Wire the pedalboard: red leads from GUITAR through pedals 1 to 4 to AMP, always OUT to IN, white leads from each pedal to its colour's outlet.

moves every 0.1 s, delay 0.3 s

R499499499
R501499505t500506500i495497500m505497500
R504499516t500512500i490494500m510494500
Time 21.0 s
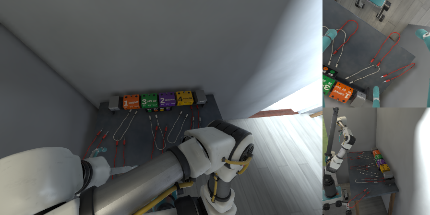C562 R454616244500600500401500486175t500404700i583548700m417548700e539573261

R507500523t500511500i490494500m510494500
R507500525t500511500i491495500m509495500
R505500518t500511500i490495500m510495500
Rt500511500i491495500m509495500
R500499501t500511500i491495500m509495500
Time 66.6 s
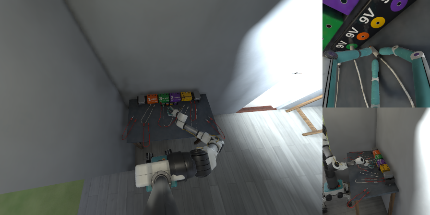C562 R520793401459564565534577446020t500482699i514505699m485505699e603722285

Ri479492492m521493492
Ri484493493m515494493
Ri488498495m511501496
Ri489500496m510503497
hold
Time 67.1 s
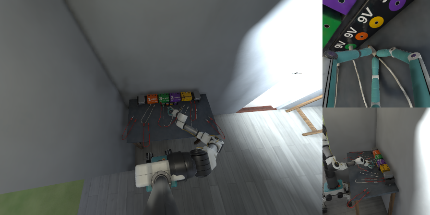C562 R520794401460565565534576445009t500482699i507501697m492501697e602722284

R499498499
hold
hold
hold
R499484498
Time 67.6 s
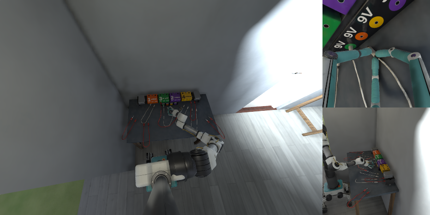C562 R520794401460565565534576445010t500482699i506501696m491503697e602722284

R499467497
R500450494e522476503
R499442489e523474502
R495441487499504500500
R489446486499508499500
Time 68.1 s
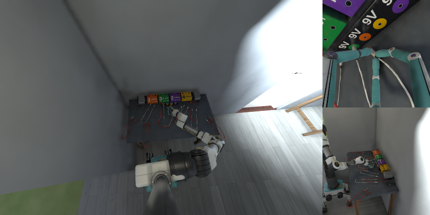C562 R520785400460564565534576445010t500482699i506501696m491504697e606718285

R482462489498514499500
R477477492499519499500
R473490495500522500500
R472497496501523500500
R473504499502522500500
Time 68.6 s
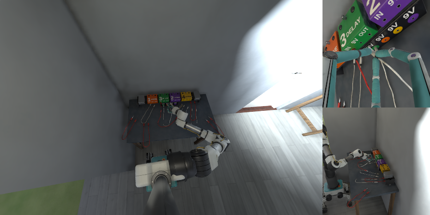C562 R516766396468566568528575440010t500482699i506501696m491504697e605718287

R475509503503520500500
R483515509503513500500
R490518514
R497514511501502500500
hold
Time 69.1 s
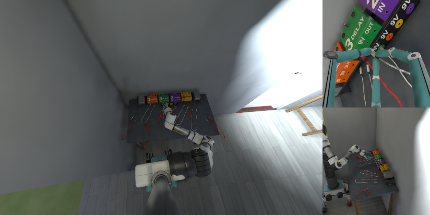C562 R507767396492564576507577436010t500482699i506501696m491504697e583734288

hold
R500499499
hold
R499499500500501500500
R498499500500504500500
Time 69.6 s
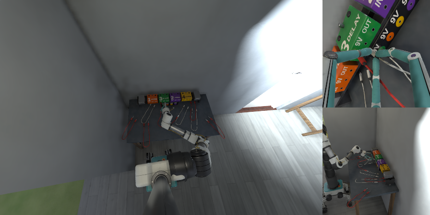C562 R506771400494563577505577437010t500482699i506501696m491504697e581735289

R498498501500508500500
R497498503500509500500
R497498505500507500500
R498499506
R499498507
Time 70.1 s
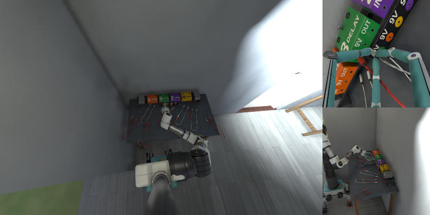C562 R506771401499564577501577436010t500482699i506501696m491504697e576736289

R499498507
R499497506
R499497504e496501502
R499498503
R499499502500500500500
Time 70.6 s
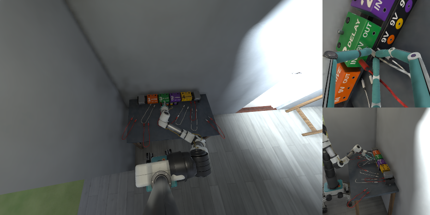C562 R506771404502564577498577436011t500482699i506502696m492506697e573737291

hold
hold
R498497504
R498495506
R498494508
R499495510
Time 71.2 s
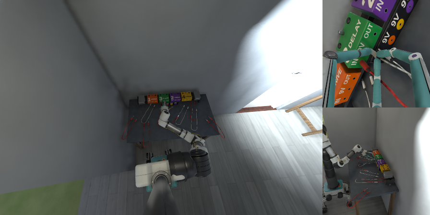C562 R506771405503564577498577436012t500482699i507504697m492508697e573737292

R499495511
R499495512i488493495m509493496
Ri488491495m508491496
Ri488492496m509491497
Ri488494496m509493497
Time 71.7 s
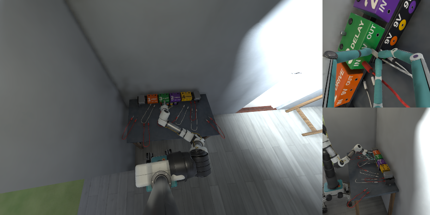C562 R506770407502565576498576435016t500482699i508508697m493511697e572736294

hold
R500498506
R500498505i491495497m507494498
R500498503i497498499m502498499
R500498500t500501500i500499500m500499500
R500495496i499499500
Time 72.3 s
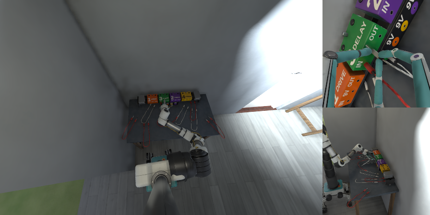C562 R506769408502565576498576435016t500482699i508508697m493512697e572736295

R498490491501501500500m501498500
R488484489500504500500
R474481489500507500500i502500500m500499500
R457487494501512499500i505501501m496498501
R444495498502517499500i506501502m494498502
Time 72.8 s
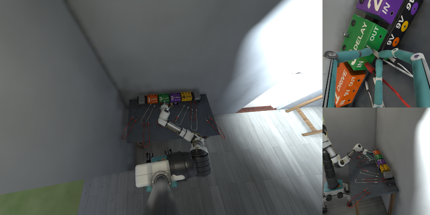C562 R505767405503564577497577436015t500483699i507507697m493512697e571736293

R436500500503519499500
R435503501503519499500i503500501m497499501
R443514501504517499500i502500501
R454527501504513499500m498500500
R473542500503508499500
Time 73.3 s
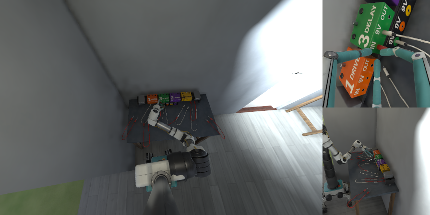C562 R483764404523562575483578440020t500483699i514508699m487509699e539738299

R488550499
R498547499
R500537498
R500520499
R500508499
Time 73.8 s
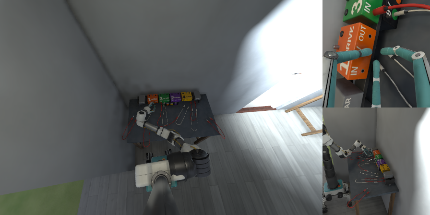C562 R473782405533558574477581446022t500483699i515508699m485509699e523735299

hold
hold
R499499499
R499501500
R500507505500501501500
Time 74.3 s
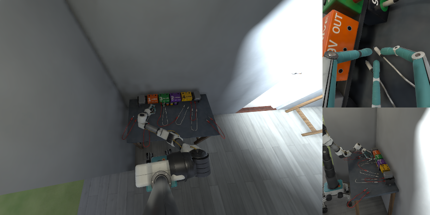C562 R473787405533559574477581446022t500483699i515508699m485509699e522735299

R501515510
R501517510
R500515506
R499509501
R499504499500500500500i500501500m500500501
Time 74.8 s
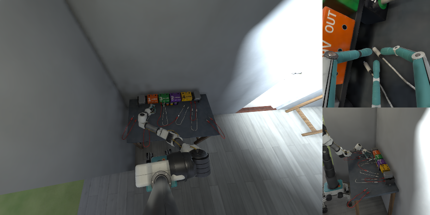C562 R473792408533559574476581446022t500483699i515508699m485509699e520734300

Rm499502501
Ri499504501m499503502
Ri499505501m498504502
Ri487497499m514495497
Ri478493492m521492492
Ri484494493m516493493
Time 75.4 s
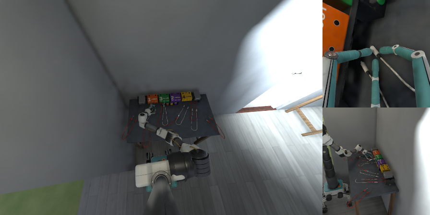C562 R473793409533559574476581446020t500483699i516505699m486506699e519733301

Ri486498494m513496494
Ri488501496m513499495
Rm512500496
R500499499
Ri487499496
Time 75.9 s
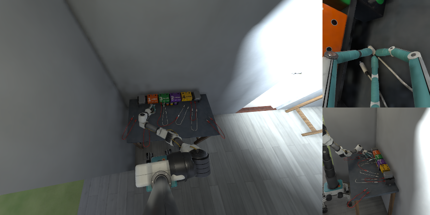C562 R473794408533559574476581446008t500483699i508500697m494500696e519733300

hold
hold
R500493491
R501486482
R502477472
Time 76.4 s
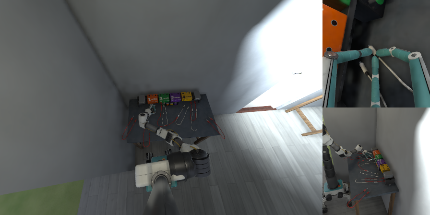C562 R473794408533559574476581446009t500483699i508502697m494501696e519733300

R502469467
R502456470
R502446476
R511442482500498499500
R523447486499495500500
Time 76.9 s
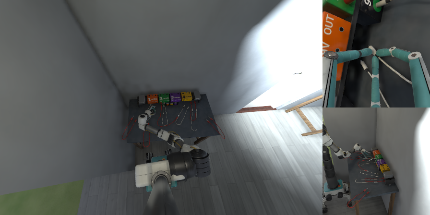C562 R474784398532559574475580446009t500483699i508502697m494501696e526739295

R542464493498490500500
R557481499498485500500
R566494503499482500500
R568497504500481500500
R568498504501481500500
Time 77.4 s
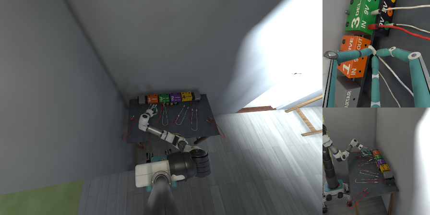C562 R487765393524561575481579442009t500483699i508502697m494501696e545742292

R567500504502481500500
R561509504503482500500
R553520505503484500500
R534538506502490499500
R515551507501495499500
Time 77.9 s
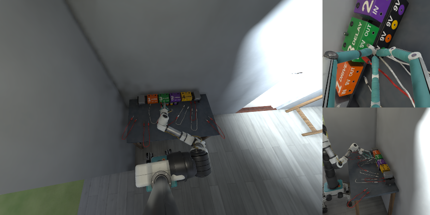C562 R512765395502560580497580440009t500483699i508502697m494501696e586734284

R497553507e486512492
R488544507e478515496
R482529506e477513501
R480516506e480510504
R485506504
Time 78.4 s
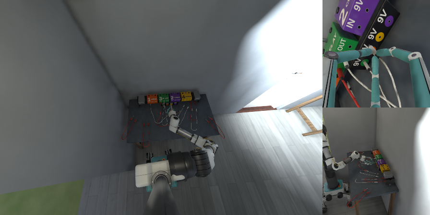C562 R521785399493559581505581441009t500483699i508502697m494501696e590733279

hold
hold
R499498499
hold
R499498500
